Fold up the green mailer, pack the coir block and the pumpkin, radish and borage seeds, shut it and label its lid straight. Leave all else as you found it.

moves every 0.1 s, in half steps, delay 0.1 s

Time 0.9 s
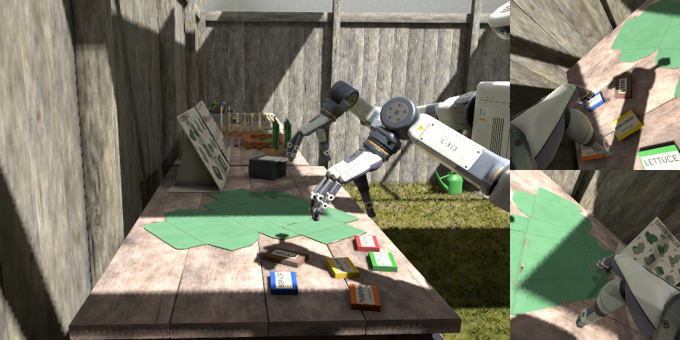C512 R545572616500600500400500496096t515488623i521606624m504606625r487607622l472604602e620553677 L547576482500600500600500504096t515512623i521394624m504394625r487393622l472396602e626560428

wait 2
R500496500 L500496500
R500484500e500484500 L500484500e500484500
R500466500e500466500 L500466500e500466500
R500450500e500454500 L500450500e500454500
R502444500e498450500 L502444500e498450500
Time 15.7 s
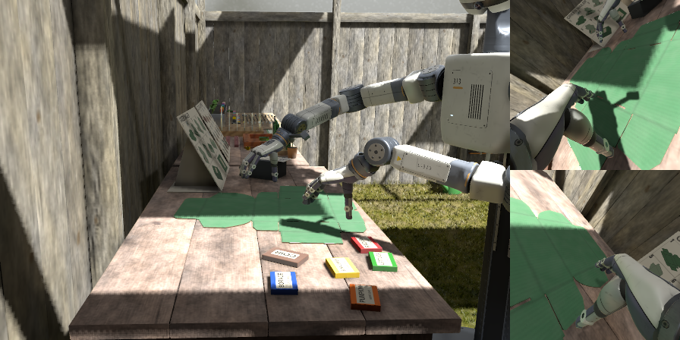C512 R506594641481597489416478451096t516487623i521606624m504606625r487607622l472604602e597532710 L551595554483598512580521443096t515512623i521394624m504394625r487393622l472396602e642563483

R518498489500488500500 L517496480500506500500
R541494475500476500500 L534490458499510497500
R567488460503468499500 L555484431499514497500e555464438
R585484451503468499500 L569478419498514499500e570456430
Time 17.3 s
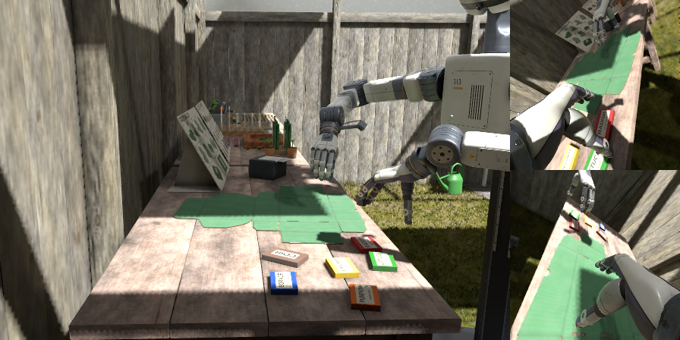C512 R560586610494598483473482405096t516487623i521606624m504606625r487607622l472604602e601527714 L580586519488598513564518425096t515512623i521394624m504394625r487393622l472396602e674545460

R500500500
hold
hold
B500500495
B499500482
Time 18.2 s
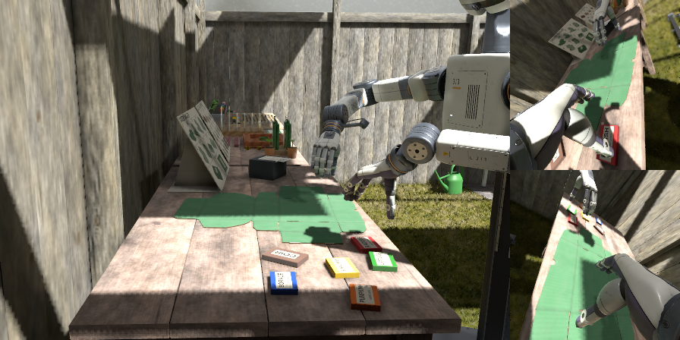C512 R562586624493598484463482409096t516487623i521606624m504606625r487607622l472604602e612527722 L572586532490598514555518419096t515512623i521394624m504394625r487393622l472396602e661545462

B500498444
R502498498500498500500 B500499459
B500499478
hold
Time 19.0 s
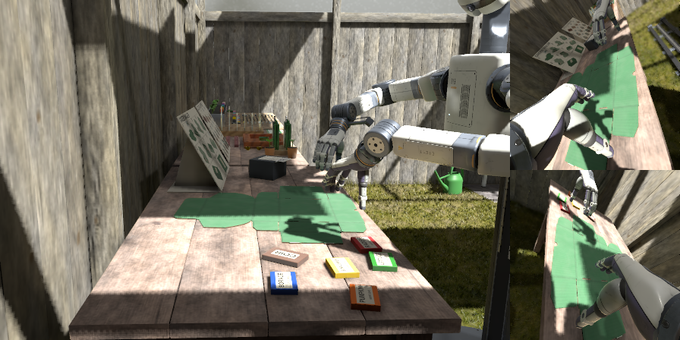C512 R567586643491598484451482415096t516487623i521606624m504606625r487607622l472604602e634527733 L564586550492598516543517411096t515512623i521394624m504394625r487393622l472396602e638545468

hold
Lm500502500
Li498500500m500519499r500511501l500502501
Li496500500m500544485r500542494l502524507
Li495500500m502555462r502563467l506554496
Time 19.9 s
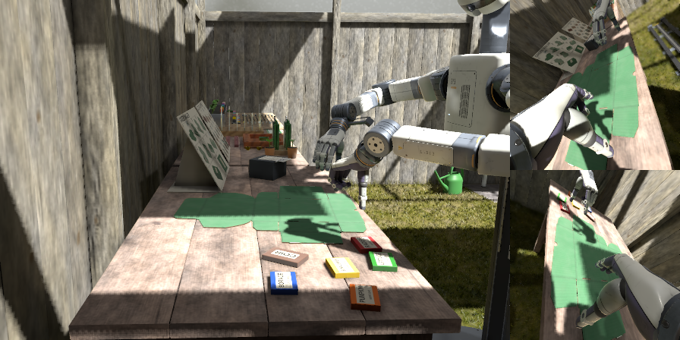C512 R567586643491598484451482415096t516487623i521606624m504606625r487607622l472604602e634527733 L563586551492598516543517411072t515512623i516396624m506455585r490460581l478459587e638545468

Lm500500495r500500495l501500494
Rm500498500 Ll500500498
Ri498500500m500481499r500489501l500498501 Lr500499497
Ri496500500m500456485r500458494l502476507
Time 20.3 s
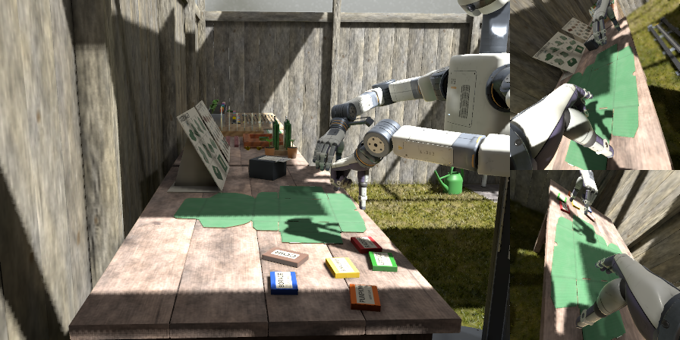C512 R567586643491598484451482415096t516487623i521606624m504606625r487607622l472604602e634527733 L563586551492598516543517411071t515512623i516394624m506456575r490460567l479461560e638545468

Ri495500499m502445462r502437467l506446496
Rm502459456r503449447l507439468
Rm502482469r502476456l504462454
Rr501496479l502489463
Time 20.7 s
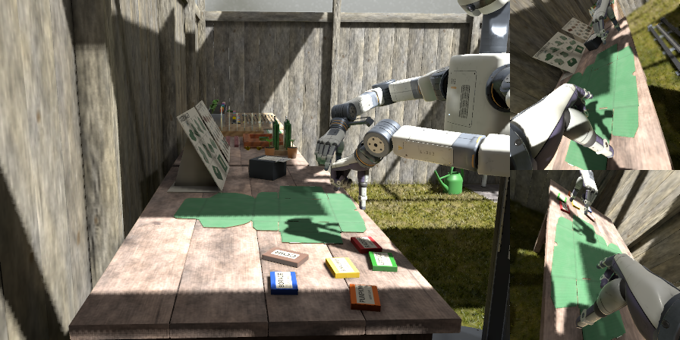C512 R567586643491598484450482415074t516487623i516605624m505548591r489543591l477550598e634527733 L563586551492598516543517411071t515512623i516394624m506456574r490460567l479461560e638545468

Rm500499493l500500484
Rr500501495l501500494
Rr500501496
Rt499503501i499496502 Lt500498501i500502501
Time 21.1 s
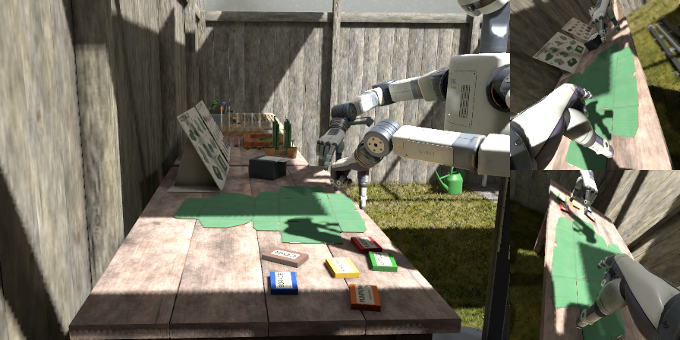C512 R567586643491598484450482415072t516487623i516606623m506544576r490539570l479539561e634527733 L563586551492598516543517411071t515512623i516394624m506456574r490460567l479461560e638545468

R500506500t499512501i499482498 L500506500t500489501i500511501
R500516500 L500516500t500488501i500512501
R502522500t500512500i500487494 L500522500t500487501i500512499
R502524500t500509496i501489484 L500524500i500512489
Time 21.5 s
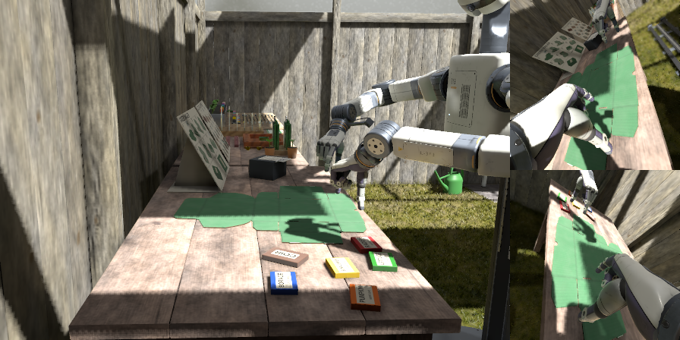C512 R567587643491598484450482415054t515497624i515589623m506543575r490540566l479539559e634528733 L564587551492598516543517411059t515505624i516405625m506456574r490460567l479461560e638545469

R502524502t500511490i500495493 L500524500i500514483
R500524502t501512483i500497492 L500524500t500500497
R500522500t501510492i500498499m500500499 L500522500t500496493
R500524500t499496503i500499498 L500522500t500491486i500500498
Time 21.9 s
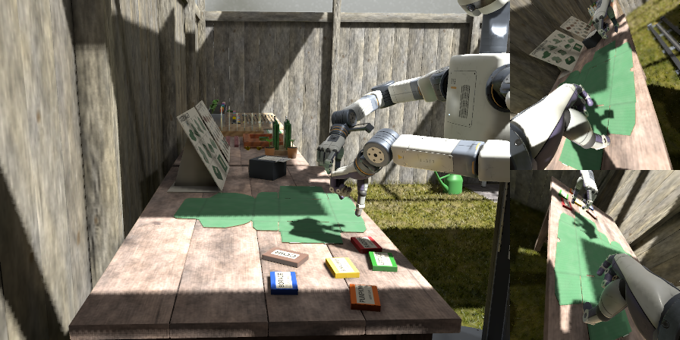C512 R568592643491598484450482415038t515509618i515581612m506543575r490540566l479539559e634529733 L563592551492598516543517411042t515496625i516421612m506456574r490460567l479461560e638547469

R502524500t500500499i501499497 L500524500t501489489i500501500r500500499
R500522502t499503497i500497499 L500524500t501490500i501507498m500500498r500500498l500500498
R500522502t500500496i500500499 L502524500t499503503i500500499m501500500r500500499l501500500
R500524500502502500500t499501499i500498499 L502522500t500500494i500498500m500500501
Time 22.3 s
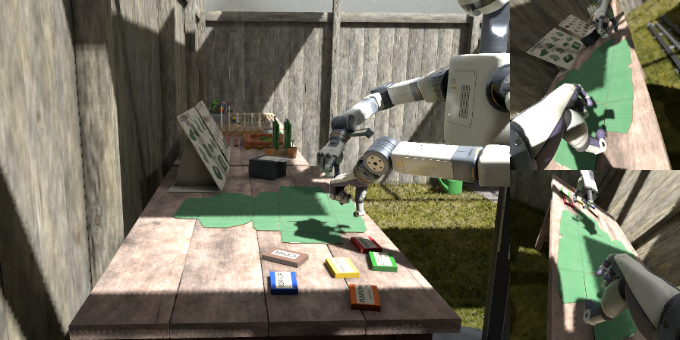C512 R568597643491598484451482415031t516514612i516578609m506543574r490540566l479539559e633531732 L563597551492598516543517411030t516485614i516424608m506456574r490460566l478461559e639549470

R502524500t500506500i501494497m500500498r500500498l500501498 L500522500t499499496i500501500m500500501l501500500
R500522500t501502496i500501499m500500501r500500499l500501500 L498522500t499503498i500498501
R500522500t501500496m500500501r500500501l500500501 L500524500t500501497i500499500r500500501l499500500
R500524500r500500501 L500524500t501500495l500500501
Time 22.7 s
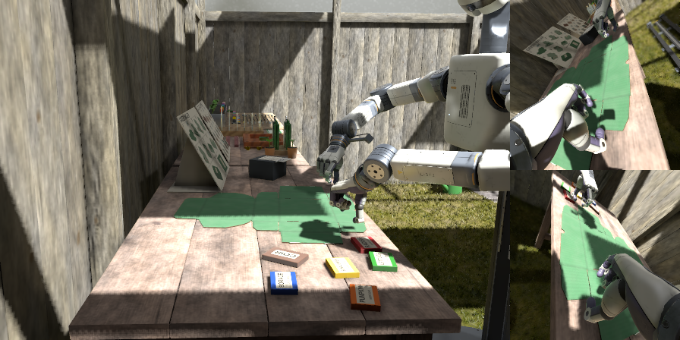C512 R568602643491598485450483415026t515518610i516574607m506543573r490540565l479539558e633533732 L564601551492598516543517411030t515485612i516424607m506456574r490460565l479461559e639551471

R500520500 L500520500
R500516500 L500514500t500499498
L500508500
R500504500 L500504500
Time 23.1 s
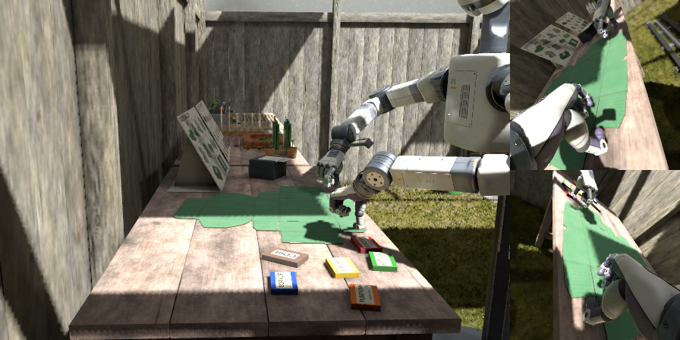C512 R568606643491598485450483415030t516516607i516578607m506543574r490540566l479539560e632534731 L564605551492598516543517411031t516485607i516422607m506456574r490460566l479461560e639552471

hold
hold
R502516498 L500518502
R502530498 L502532504
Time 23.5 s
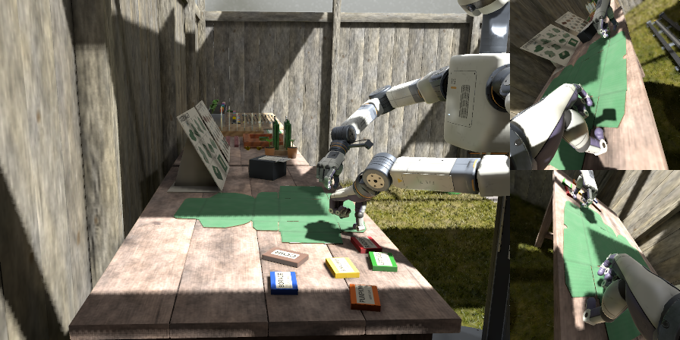C512 R568606643491598485450483415030t516516607i516579607m506543574r490540566l479539560e632535731 L564606551492598516543517411030t516485607i516422607m506456574r490460566l479461560e639552471

R502528496 L502530506
R500514496 L500514504
R500508490 L500510510
R499508484 L499510516500502498500
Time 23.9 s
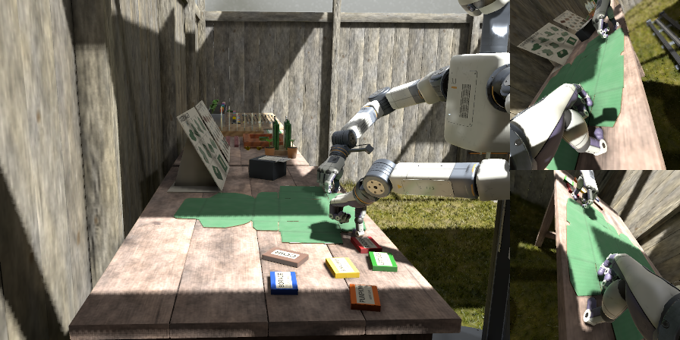C512 R568610643490598485450483415030t515516607i516579607m506543574r490540566l479539560e631536730 L564610551492598515543517411030t516485607i516422607m506456574r490460566l479461560e639554472

R497508484 L499510516
R498504490 L502506512
R498492490t502500500 L502494512t501499499
R498476488 L500476512t502498499
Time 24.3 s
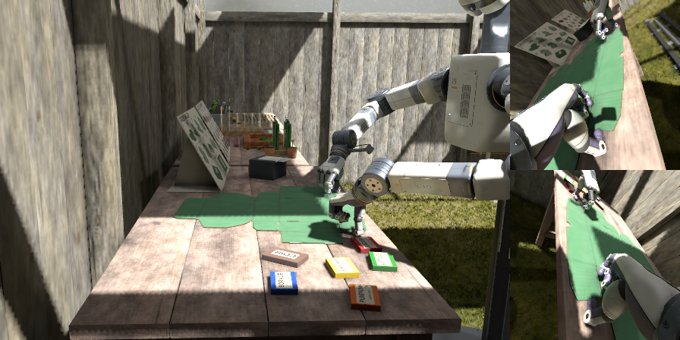C512 R568610641491599486450484415031t514515607i516579607m506543574r490540566l479539560e630537729 L564610553493599514542516411032t514486608i516422607m506456574r490460566l479461560e638555473

R499456482t503501500 L499456518t503497499
R501444476t504503499 L503444526
R501442464e484486495 L505444536t504496498
R499452464496500500500t506505498 L502454538504500500500
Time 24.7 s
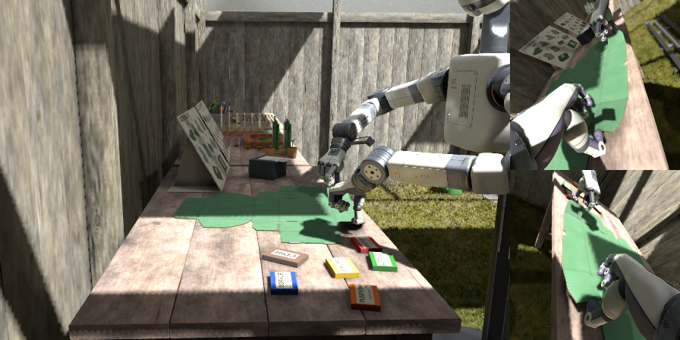C512 R568603639491599486450483415034t513512609i516579607m506543574r490540566l479539560e630535730 L564603555493599515542516411032t513487608i516422607m506456574r490460566l479461560e637553473

R498470490488500504500t506505498 L500470512514500505500t505496498
R499494524480500509500t506504498 L497494478522498509500t505497498
R500532544478500511500 L496532456522498509500
R502562544482500511500t499499500 L498562456518498509500t499502500e540516492
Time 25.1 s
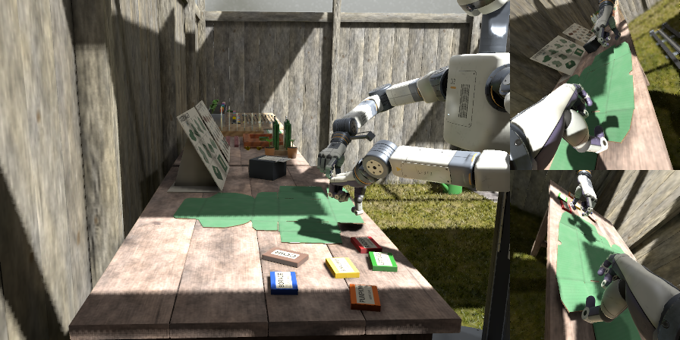C512 R567597639487597477451474417028t519518606i516579607m506543574r490540566l479539560e632533731 L563597555489596524541526413027t518482606i516422607m506456574r490460566l479461560e639552471

R499568526488502508500t497497501 L501568476514500507500t498503501e526524503
R496546496e504532494 L500548504
R497518470e482520487 L499520530t499501500
R500504462 L502504538
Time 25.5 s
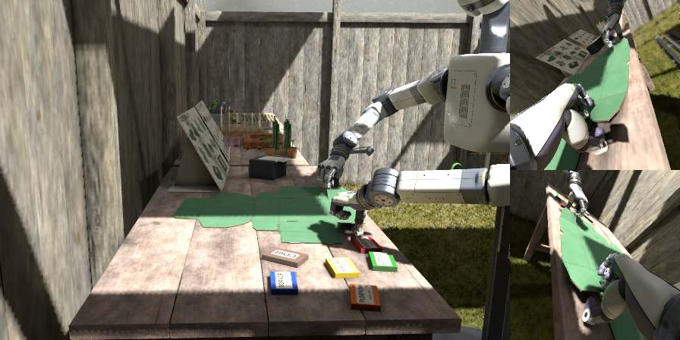C512 R567608641483594470452466419030t516516607i516579607m506543574r490540566l479539560e636537732 L563608553486594531540534415030t517484607i516422607m506456574r490460566l479461560e644556471

R497484464 L502482538t499500500
R498456462 L502456538
R498440454 L500440546
R498440438 L504440560
